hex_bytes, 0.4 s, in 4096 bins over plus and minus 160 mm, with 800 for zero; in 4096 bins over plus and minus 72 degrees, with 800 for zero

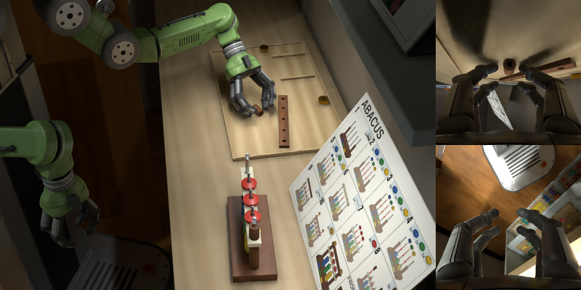R -338 940 800, 0 100 0, 69 0 72, 30, tips 18 -23 146, 18 23 147, -18 23 147, -18 -23 147. L 74 948 1220, 37 68 -63, 86 0 51, 34, tips 18 25 147, 18 -25 146, -18 -25 146, -18 25 147. Base. Camera 982, -2 66 75, 100 4 0

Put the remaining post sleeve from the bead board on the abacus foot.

800800800800800800C2F8008008008008008008008008008008008008017FC802800800800CFF8007C780280083F8048008287F88007B9801800800800
